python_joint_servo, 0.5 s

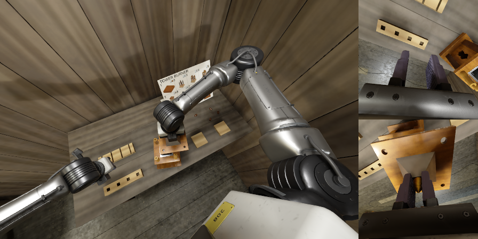R joints 86 41 -96 132 82 -86 122, 364 -132 1148, -1 0 -100, -51 -86 0, 15. L joints 100 39 -123 124 68 -63 90, 441 166 1093, 21 0 -98, -1 -100 0, 32. Torso joints 516. Base. Head -40 63. Camera 208 -41 1645, 35 -29 -89, -65 -76 0
right.servo_j([1.499, 0.715, -1.672, 2.302, 1.437, -1.499, 2.135])
right.gripper.move(0.015)
left.servo_j([1.750, 0.684, -2.153, 2.159, 1.186, -1.095, 1.566])
left.gripper.move(0.032)
torso.move(0.516)
base.move(0.000, 0.000, 0.000)
head.move(-0.701, 1.098)

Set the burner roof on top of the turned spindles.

right.servo_j([1.432, 0.563, -1.694, 2.195, 1.358, -1.481, 2.217])
right.gripper.move(0.000)
left.servo_j([1.750, 0.684, -2.152, 2.159, 1.186, -1.094, 1.566])
head.move(-0.700, 1.098)
